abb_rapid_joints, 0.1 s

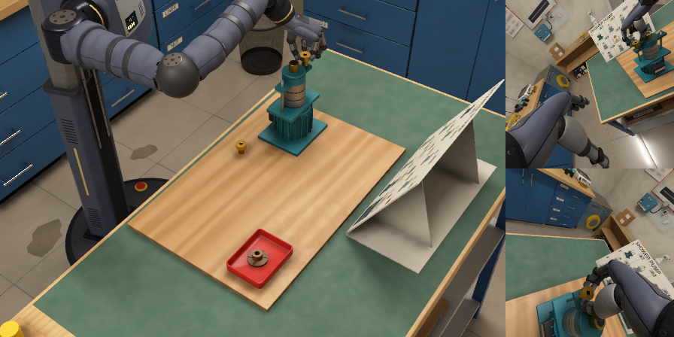R joints 93 21 -82 94 65 -76 53, 579 17 239, -1 0 -100, 93 37 -1, 19, tips 14 30 124, 24 64 125, 6 64 124, -10 40 60, -21 40 55. L joints 87 87 -50 130 93 -87 34, 392 327 331, 0 0 -100, -99 17 0, 96, tips 15 12 123, 21 -106 124, 4 -106 125, -13 -107 122, -28 -104 102. Torso joints 726. Base. Camera 908 -1399 1261, -23 68 -70, 96 29 -3
T_ROB_R: MoveAbsJ [92.9,21.0,-81.9,94.2,64.9,-75.9,53.2], vmax, fine, tool0;
T_ROB_R: g_MoveTo 19.0;
T_ROB_R: Set_thumb [13.5,29.7,123.9];
T_ROB_R: Set_index [23.5,63.9,125.3];
T_ROB_R: Set_middle [6.3,63.5,124.1];
T_ROB_R: Set_ring [-9.5,40.0,60.4];
T_ROB_R: Set_little [-21.0,39.7,54.8];
T_ROB_L: MoveAbsJ [86.9,87.5,-50.3,130.4,93.2,-87.2,34.3], vmax, fine, tool0;
T_ROB_L: g_MoveTo 96.0;
T_ROB_L: Set_thumb [15.1,12.0,123.1];
T_ROB_L: Set_index [21.1,-105.7,124.2];
T_ROB_L: Set_middle [4.0,-106.2,125.3];
T_ROB_L: Set_ring [-12.5,-106.9,121.5];
T_ROB_L: Set_little [-28.1,-104.4,102.2];
Set_torso [726.5];
Set_base [0.0,0.0,0.0];

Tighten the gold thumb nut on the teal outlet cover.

T_ROB_R: MoveAbsJ [96.2,13.6,-85.5,91.5,59.5,-91.2,82.0], vmax, fine, tool0;
T_ROB_R: g_MoveTo 4.2;
T_ROB_R: Set_thumb [18.0,45.8,118.8];
T_ROB_R: Set_index [22.0,54.2,122.4];
T_ROB_R: Set_middle [6.1,57.7,122.0];
T_ROB_R: Set_ring [-9.6,40.5,57.8];
T_ROB_R: Set_little [-20.7,39.6,53.9];
T_ROB_L: MoveAbsJ [87.0,87.4,-50.2,130.1,93.4,-87.5,34.2], vmax, fine, tool0;
Set_torso [724.5];
